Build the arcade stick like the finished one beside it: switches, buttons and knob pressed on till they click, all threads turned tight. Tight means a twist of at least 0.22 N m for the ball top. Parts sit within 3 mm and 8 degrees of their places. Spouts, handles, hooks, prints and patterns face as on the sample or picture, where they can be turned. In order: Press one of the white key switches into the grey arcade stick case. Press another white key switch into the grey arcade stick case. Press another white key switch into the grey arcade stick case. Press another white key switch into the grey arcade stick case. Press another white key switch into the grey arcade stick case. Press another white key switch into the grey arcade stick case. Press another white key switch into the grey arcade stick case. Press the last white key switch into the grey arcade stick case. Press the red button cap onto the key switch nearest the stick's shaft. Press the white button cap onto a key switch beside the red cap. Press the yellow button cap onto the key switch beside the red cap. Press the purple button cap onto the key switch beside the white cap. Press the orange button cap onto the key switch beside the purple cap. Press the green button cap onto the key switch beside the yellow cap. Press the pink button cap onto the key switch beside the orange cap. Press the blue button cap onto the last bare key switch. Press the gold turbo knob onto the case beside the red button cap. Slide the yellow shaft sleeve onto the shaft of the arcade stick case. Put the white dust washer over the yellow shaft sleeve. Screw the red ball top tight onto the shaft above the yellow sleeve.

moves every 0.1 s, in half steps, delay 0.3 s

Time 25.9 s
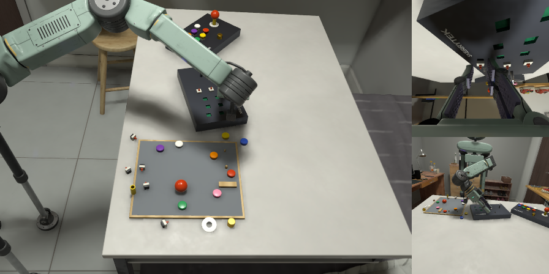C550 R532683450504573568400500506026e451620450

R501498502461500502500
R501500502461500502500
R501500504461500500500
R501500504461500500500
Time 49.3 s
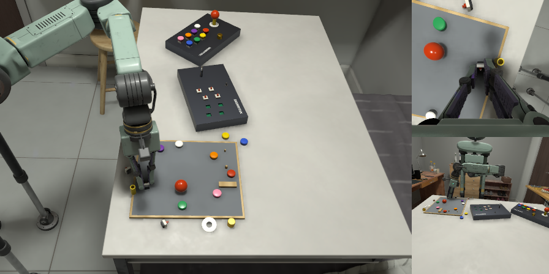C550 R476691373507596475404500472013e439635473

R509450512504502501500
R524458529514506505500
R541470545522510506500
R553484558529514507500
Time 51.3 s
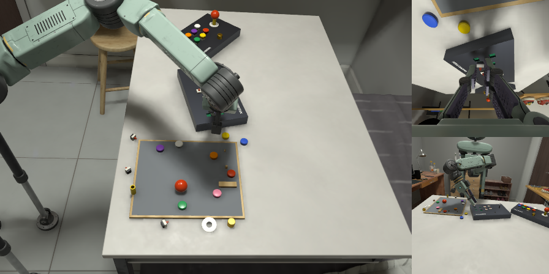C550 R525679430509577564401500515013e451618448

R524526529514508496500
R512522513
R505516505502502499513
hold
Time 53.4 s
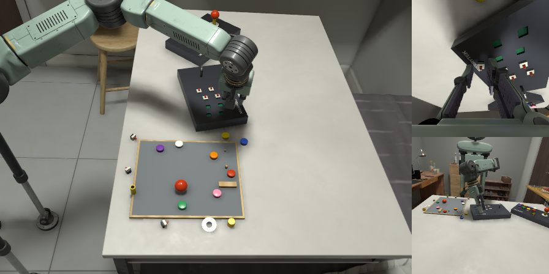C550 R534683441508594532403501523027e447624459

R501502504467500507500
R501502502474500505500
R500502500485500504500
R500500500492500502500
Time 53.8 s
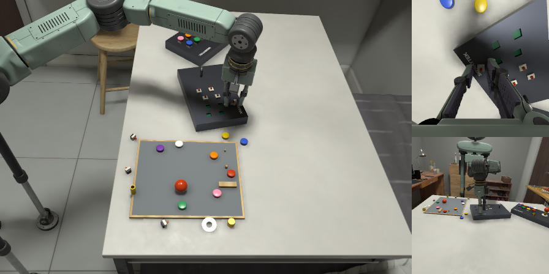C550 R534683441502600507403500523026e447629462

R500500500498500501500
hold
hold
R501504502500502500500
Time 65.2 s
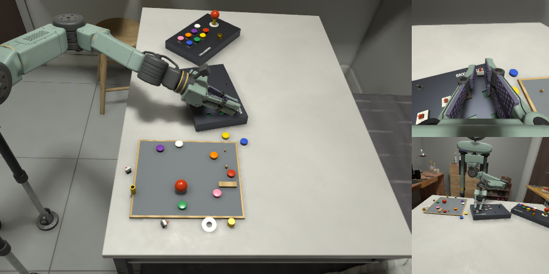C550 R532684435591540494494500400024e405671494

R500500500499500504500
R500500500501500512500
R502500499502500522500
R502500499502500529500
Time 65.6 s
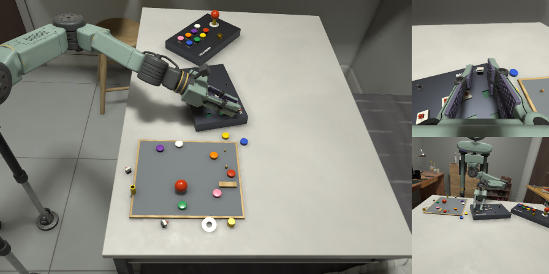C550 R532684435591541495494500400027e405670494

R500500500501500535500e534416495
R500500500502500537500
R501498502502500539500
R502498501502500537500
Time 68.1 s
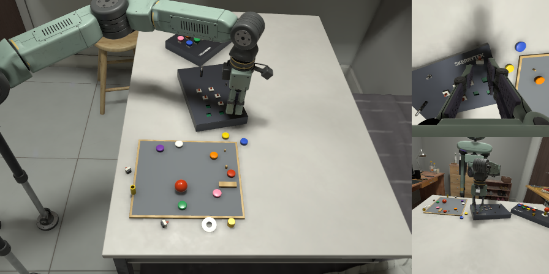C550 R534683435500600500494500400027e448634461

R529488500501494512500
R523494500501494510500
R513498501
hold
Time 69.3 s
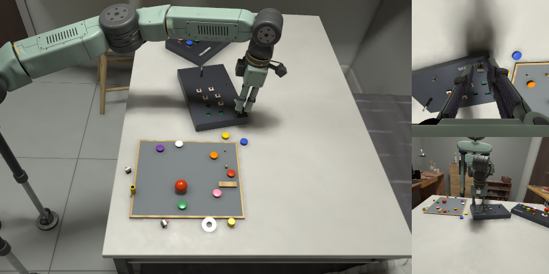C550 R540681435491600500499500400027e457634446

hold
R500504500
hold
hold
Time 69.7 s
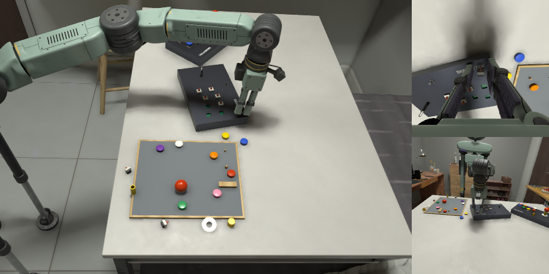C550 R540684435491600500499500400023e457635447

hold
hold
hold
R500494500
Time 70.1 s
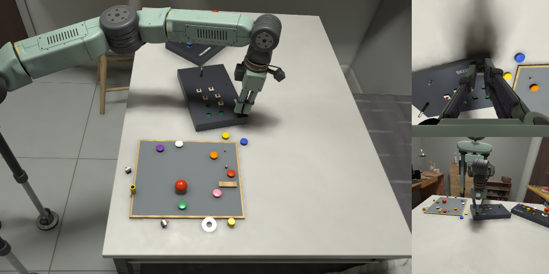C550 R540684435492600500499500400014e457635447

R498486501501500496500
R496480499501500487500
R494480502500500477500
R492486500498500469500
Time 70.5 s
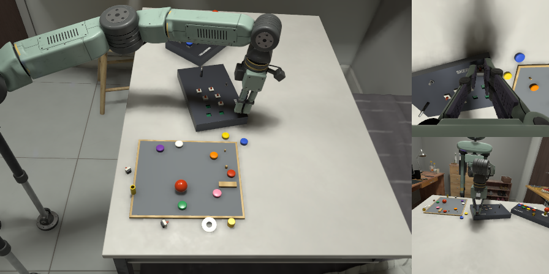C550 R540683435492600500499500400013e456635448

R490492501499502465500
R490496501498502461500
R490496501498502461500
R489496499498502461500
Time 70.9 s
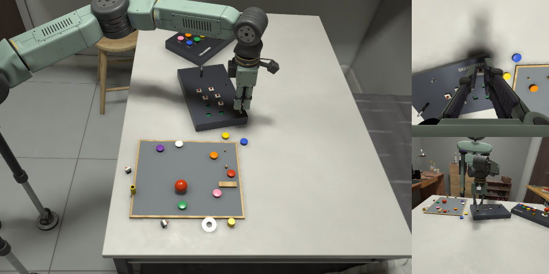C550 R538680435513599501499501400013e446632464

R491498498498502463500
R492500500498502463500
R492500500498502461500
R490498501500502461500
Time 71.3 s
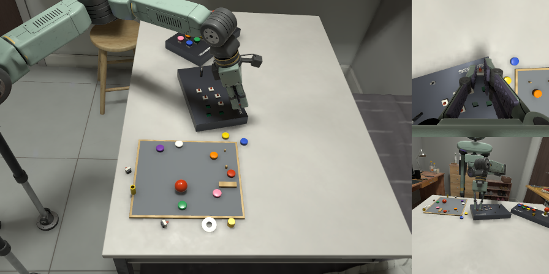C550 R536679435540592499498500400013e433633478

R490498501500502461500
R491500498498502463500
R491502498498502461500
R492500500498504461500
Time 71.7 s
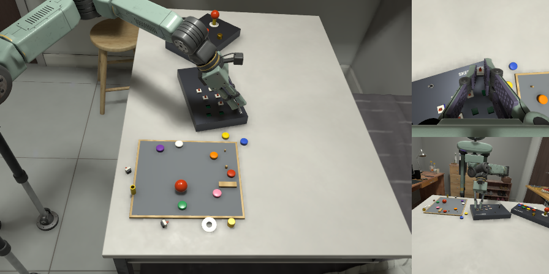C550 R535679435563577498497500400013e421637487

R492502502498504461500
R494504502498502463500
R496510499499500467500
R496518499499500475500
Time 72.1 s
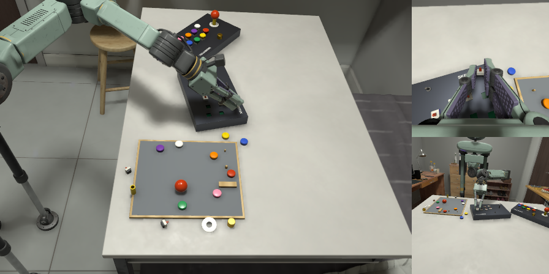C550 R533679435584554495494500400013e411648494

R498524501500500484500
R499522502
R500516500499500498513
hold
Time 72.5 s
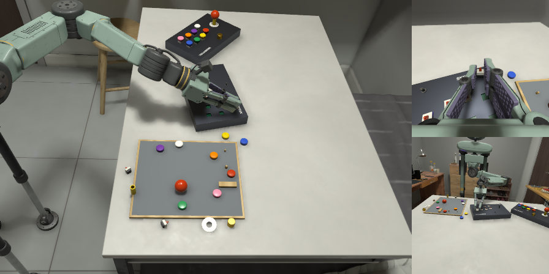C550 R532682435591541495494500400013e406663495

hold
hold
R500502500
hold
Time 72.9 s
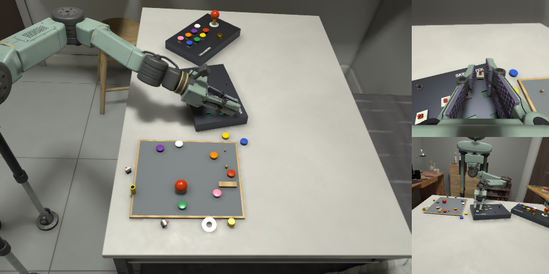C550 R532684435591540495494500400027e405666495

hold
R500502500502500506500
R500500500501500512500
R500500500501500520500
R501500502502500529500
R501500502501500535500
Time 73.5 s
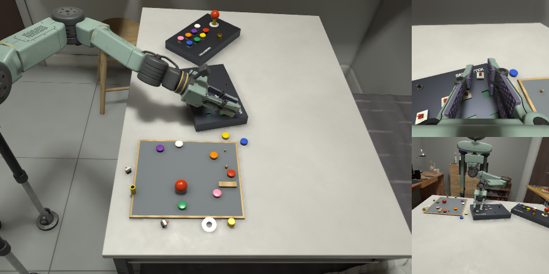C550 R532684435591542495494500400026e406663495

R502500499502500537500e535412484
R502498499502500539500
R502498499502500539500
R502498499502500539500
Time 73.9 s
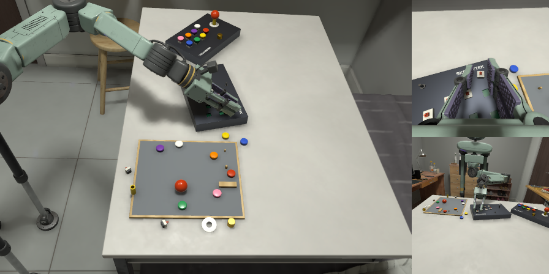C550 R532684436580560495494500400026e413646493

R502498499502500537500
R502498499502500537500
R502498499502500539500
R504498499502500539500
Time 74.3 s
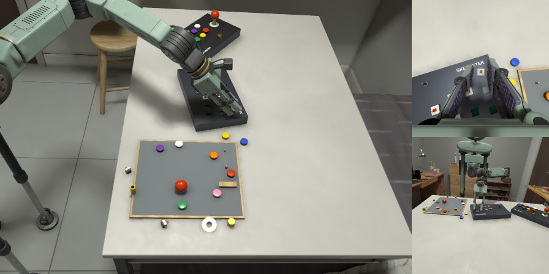C550 R532683435560580497494500400026e422636487

R504500499502500539500
R502502499502500539500
R502502499502500537500
R502502499502500537500
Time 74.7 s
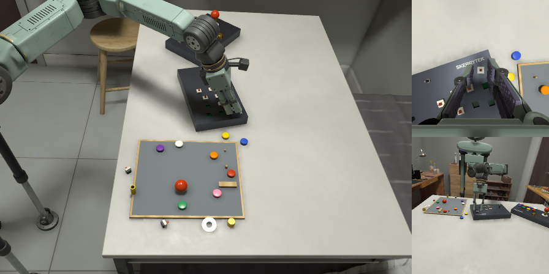C550 R533683435536593498494500400026e433632478

R504502501503500532500
R504500501502500524500
R502500499502498516500
hold
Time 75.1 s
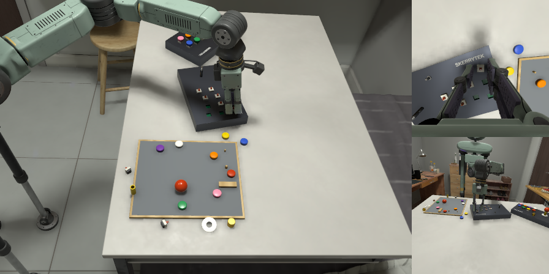C550 R533683435510599499494499400026e444631466

R500500500501500502500
R501500502
hold
hold
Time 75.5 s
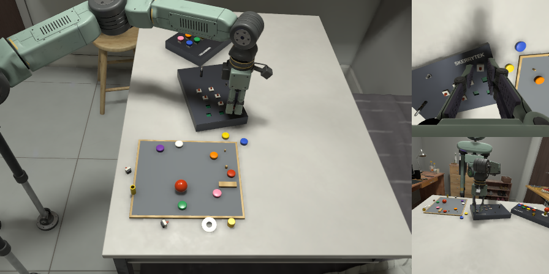C550 R534683435500600500495500400026e448631462

R502504499
R502508499500502500481
R502508499
R500504500
R500502500
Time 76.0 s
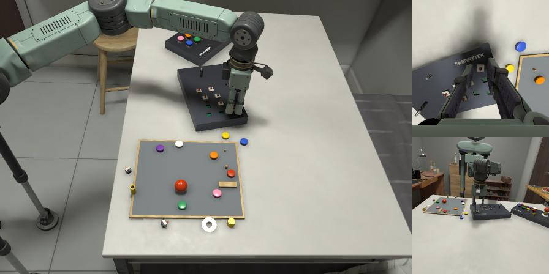C550 R534684435500600500494500400027e448632461

hold
hold
hold
hold
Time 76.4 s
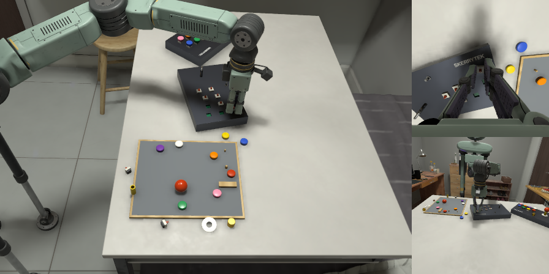C550 R534685435500600500493500400014e448632462

R498492501
R492484502500496500500
R480472503500488500500
R466470505500482500500
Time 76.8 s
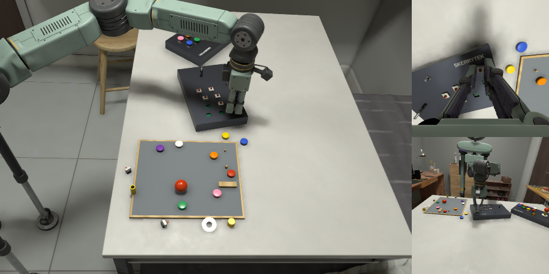C550 R534685435500600500493500400014e448632462

R453476509500474500500
R443488511500468500500
R442500509501468502500
R450508507499472502500
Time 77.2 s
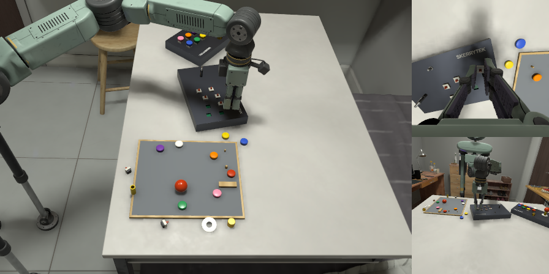C550 R529679436501600500503500400013e443628467

R464514506499480502500
R478514504500488500500
hold
R498504501
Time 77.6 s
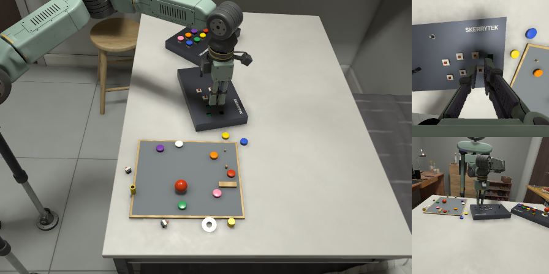C550 R518680438501600500524500403013e435626474

hold
hold
hold
R498508501
R495518504
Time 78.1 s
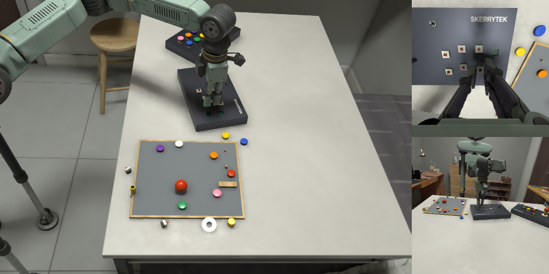C550 R516681438501600500527500404013e434626475

R495522504
R499518502
R500510500
hold
hold
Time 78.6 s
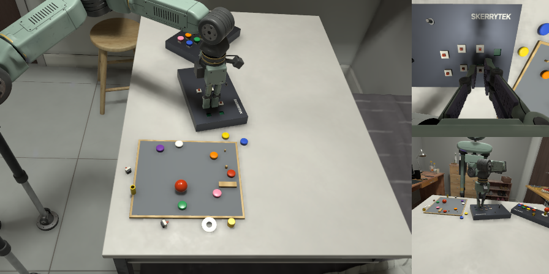C550 R516684439501600500527500404013e433628476

hold
R500506500
R500512500
R500516500
R500522500
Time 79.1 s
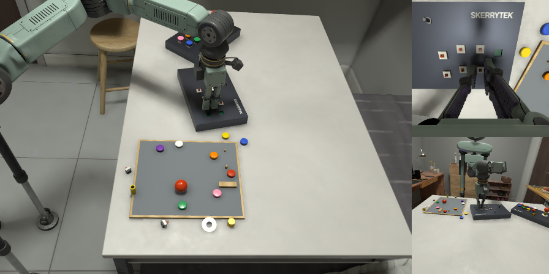C550 R516685439501600500527500404013e433628477

R502528499
R502534499
hold
hold
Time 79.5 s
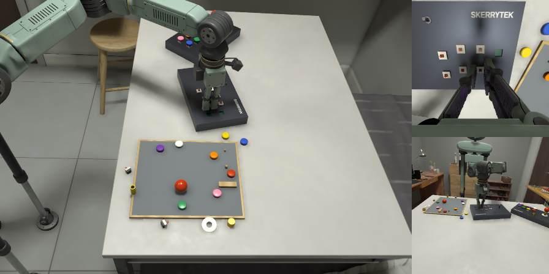C550 R515686439501600500527500404013e433629477

R500518500
R500504500499500502510
R500500500499500502508
hold
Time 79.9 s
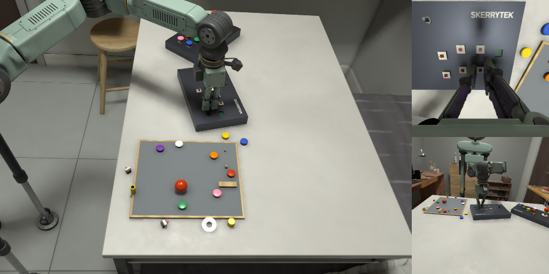C550 R516686439502600501527500404013e433629477

R500498500
hold
hold
R500490500
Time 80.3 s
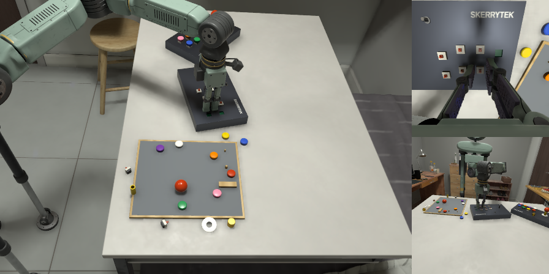C550 R516686439500600500527500404022e433628476

R497480497500502500500
R486470487501508498500
R472470474501516496497
R455480456500524494500
R441496443500532494500
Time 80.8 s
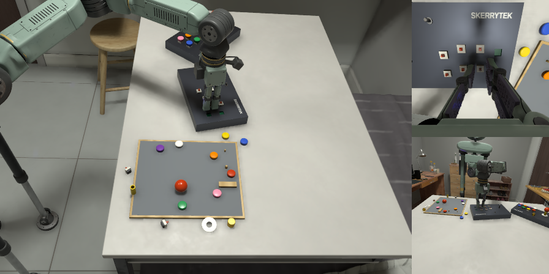C550 R515683438501600500526500403022e432627477

R434506433502536491500
R431510430500540492500
R432512432498540492500
R430512434498538492500
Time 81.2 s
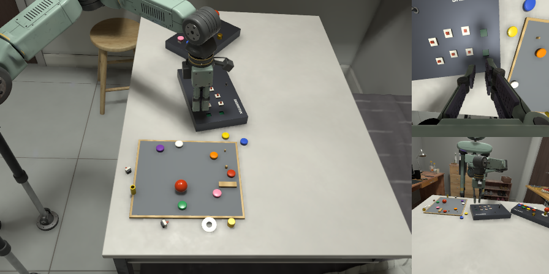C550 R503680427507600501504500400019e427624480

R430512432498538492500
R432512433498538492500
R432514433496540493500
R435512435494538493500
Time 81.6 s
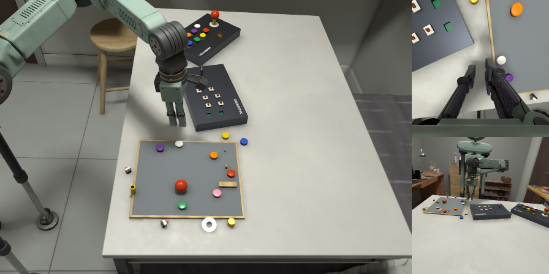C550 R491682415512599498480501402019e422625483

R432512433494538493500
R432514433494538493500
R433514437494538493500
R441512442494534493500e511524503
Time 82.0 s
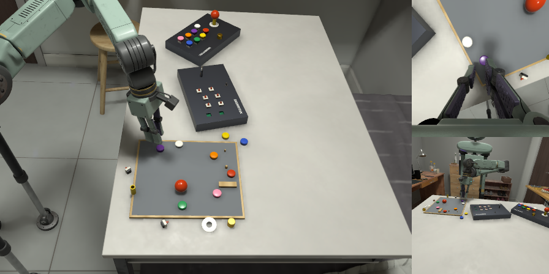C550 R477685401517598492454500411019e421627485

R454508454495526495500
R471506469496518499500
R486504487
hold
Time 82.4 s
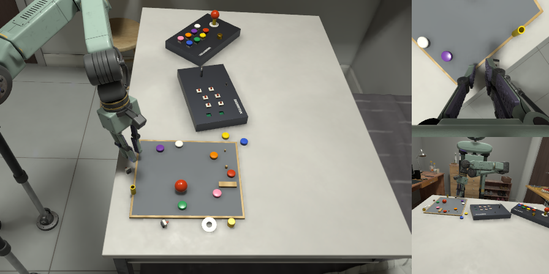C550 R463688389519597483433501426019e424630485

R500500500500500500500
hold
hold
R502504499
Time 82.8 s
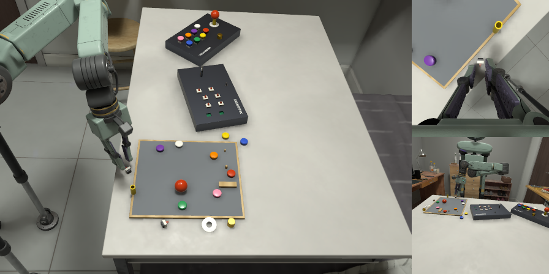C550 R461688386518597481429500430019e424631484

R503510497500502500500
R503516497500504500500
R503518497500506500500
R503516497
R503512497500500500489
R501508498
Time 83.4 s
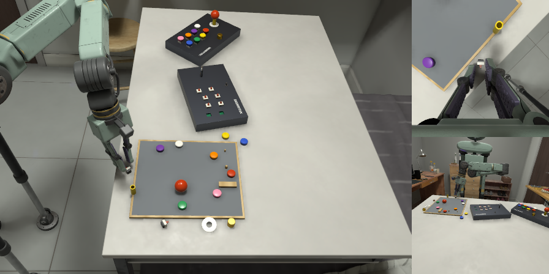C550 R461690386518597481427500431019e425633484

R499504498500500500500
hold
hold
hold
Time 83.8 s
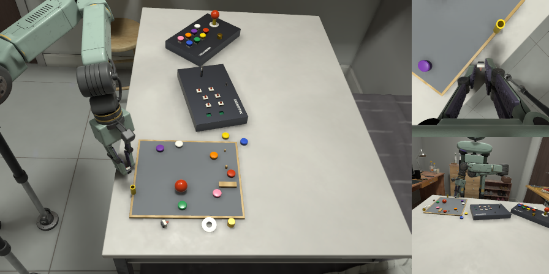C550 R462693385518597481427500432014e426633484

hold
R501492502
R503482503501502502500
R515472510505504505500
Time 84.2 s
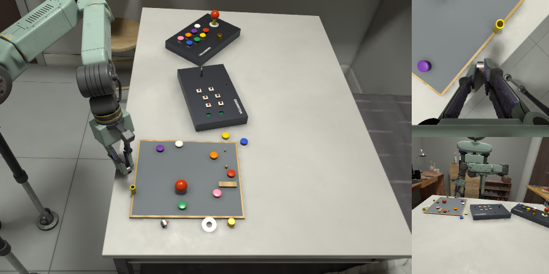C550 R462693385518597481427500432013e426633484

R529468517510508508500
R547472529516514512500
R560480538521518517500
R567486542524520518500
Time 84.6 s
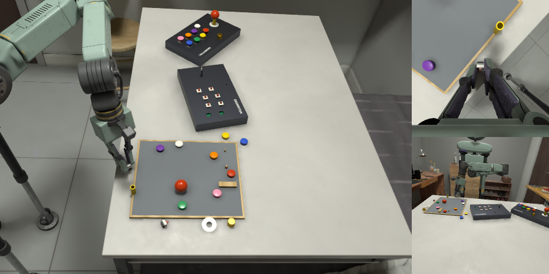C550 R464689386515597483425500434013e427631482

R569488541526520518500
R570488543527520515500
R570488543529522515500
R570490543528522513500
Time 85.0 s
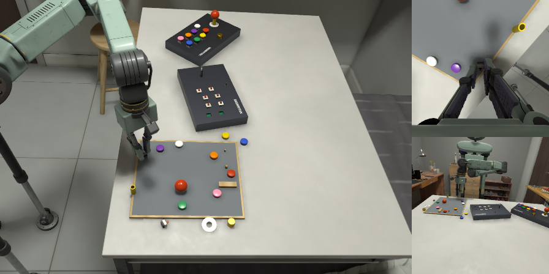C550 R476685394502600496417499444013e434627475

R570490543530522512500
R568490544530522511500
R568490544532522510500
R570492543531522508500
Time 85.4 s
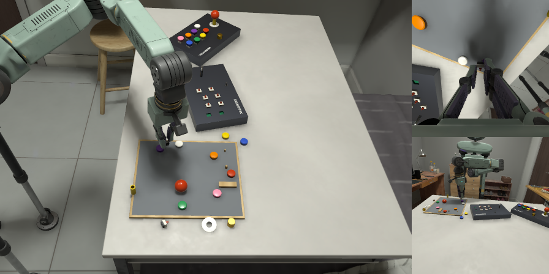C550 R490682402491598515410499457013e443623464

R567492542531522506500
R565492542531522506500
R568492544533522506500
R568492544532522504500
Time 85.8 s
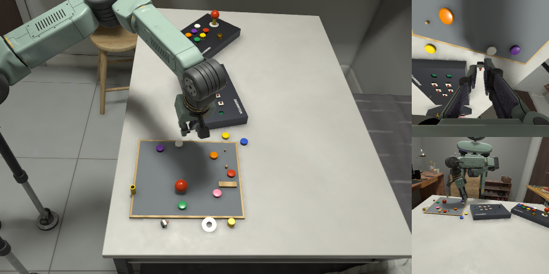C550 R504680411488592537404499471013e450621452

R566492544532522502500
R566492544534522501500
R568496544534522501500
R562504539531522500500
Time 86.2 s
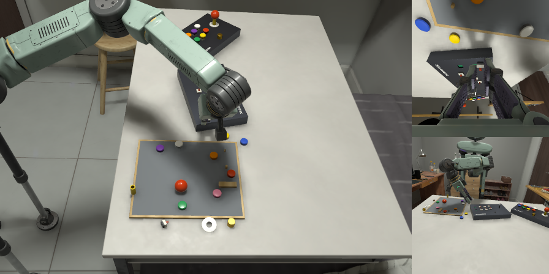C550 R518678420490581558401499485013e455621442

R556514539529520498500
R540524526520516497500
R526532518512510497500
R512528507506506498500
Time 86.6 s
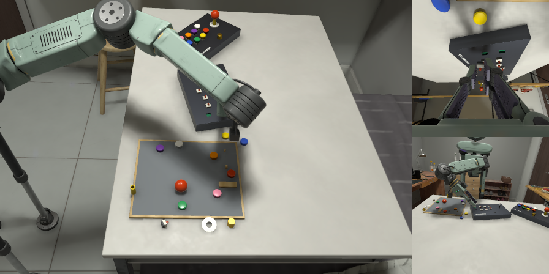C550 R531678429499566575400499499013e459624433

R505518503502502499513
hold
hold
hold
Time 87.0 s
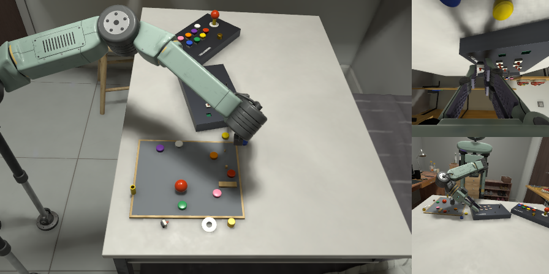C550 R536683432504560580400500505013e460627432

hold
hold
R500500500496500499500
R500500500487500499500
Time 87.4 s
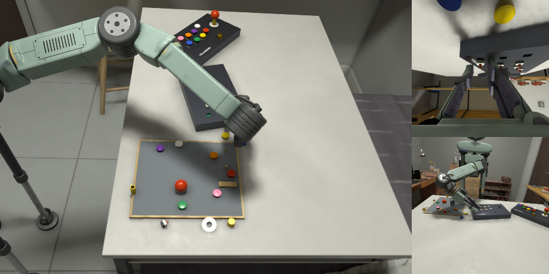C550 R536684432504560580400500505026e460627432

R500500500478500502500
R500500500469500502500
R501498502463500502500
R501496502461500500500
R501496502459500501500
